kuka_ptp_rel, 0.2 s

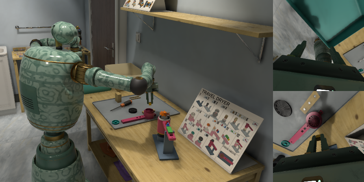R joints 87 79 -77 111 121 -118 34, 426 -444 132, -3 -14 -99, 60 -79 9, 15. L joints 107 64 -86 116 139 -121 105, 440 302 210, 0 0 -100, 19 -98 0, 80. Torso joints 273. Base. Camera -775 -1257 792, 73 56 -38, 62 -78 3

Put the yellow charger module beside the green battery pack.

R: PTP_REL {A1 0.07, A2 -0.18, A3 -0.02, A4 -0.01, A5 0.08, A6 -0.20, A7 0.27}
R: GRIP(9.1)
L: PTP_REL {A1 -0.14, A2 0.09, A3 0.05, A4 -0.17, A5 -0.10, A6 0.06, A7 -0.29}
SET_base({forward -4.3, left -9.4, turn_left -5.58})
